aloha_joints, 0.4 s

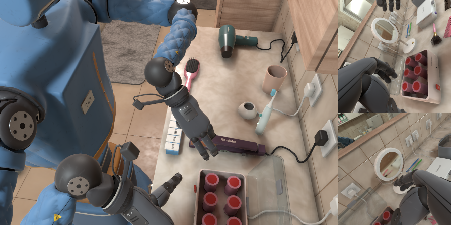R joints 21 68 9 142 54 -90 126, 457 -341 1154, 60 55 -58, 52 -82 -24, 96, tips 17 -13 122, 29 106 124, 6 107 125, -18 107 121. L joints 93 4 -86 104 45 -78 47, 469 -128 1060, 32 11 -94, -62 77 -12, 73, tips 16 -2 123, 28 -91 125, 6 -91 125, -13 -40 67. Torso joints 376. Camera 448 -538 1680, -9 63 -77, 99 14 0
[1.629, 0.062, -1.497, 1.810, 0.786, -1.359, 0.819, 0.76, 0.016, -0.002, 0.123, 0.028, -0.091, 0.125, 0.006, -0.091, 0.125, -0.013, -0.040, 0.067, 0.363, 1.188, 0.162, 2.485, 0.945, -1.566, 2.191, 1.00, 0.017, -0.013, 0.122, 0.029, 0.106, 0.124, 0.006, 0.107, 0.125, -0.018, 0.107, 0.121, 0.376]

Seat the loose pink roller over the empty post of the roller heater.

[1.634, 0.091, -1.482, 1.875, 0.803, -1.394, 0.838, 0.76, 0.017, -0.002, 0.123, 0.027, -0.091, 0.125, 0.006, -0.090, 0.125, -0.013, -0.040, 0.067, 0.364, 1.189, 0.162, 2.484, 0.945, -1.566, 2.191, 1.00, 0.017, -0.013, 0.122, 0.029, 0.106, 0.124, 0.006, 0.107, 0.125, -0.018, 0.107, 0.121, 0.376]
